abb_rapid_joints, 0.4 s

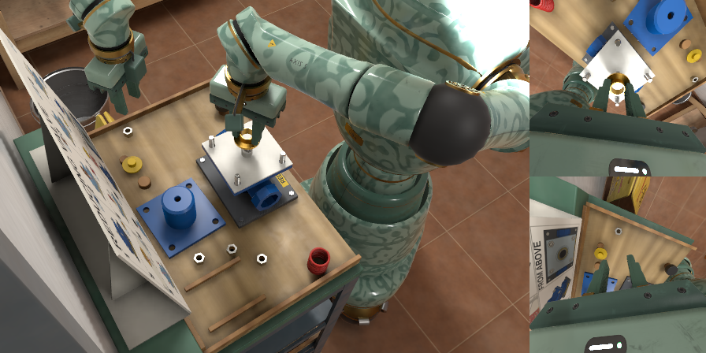R joints 123 31 -107 81 -105 108 -111, 571 -190 146, -1 0 -100, -84 -54 1, 33. L joints 137 10 -109 97 151 -91 134, 437 0 168, 0 0 -100, 51 -86 0, 26. Torso joints 256. Base. Camera 742 456 898, -33 -42 -84, -83 55 4
T_ROB_R: MoveAbsJ [123.4,31.2,-106.6,80.9,-105.1,107.9,-110.6], vmax, fine, tool0;
T_ROB_R: g_MoveTo 33.0;
T_ROB_L: MoveAbsJ [137.1,10.4,-109.2,97.4,151.5,-90.6,134.1], vmax, fine, tool0;
T_ROB_L: g_MoveTo 25.9;
Set_torso [256.0];
Set_base [0.0,0.0,0.0];

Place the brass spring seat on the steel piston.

T_ROB_L: MoveAbsJ [136.7,10.3,-109.3,97.8,150.7,-89.8,134.3], vmax, fine, tool0;
T_ROB_L: g_MoveTo 0.0;
Set_base [-0.1,0.1,0.0];
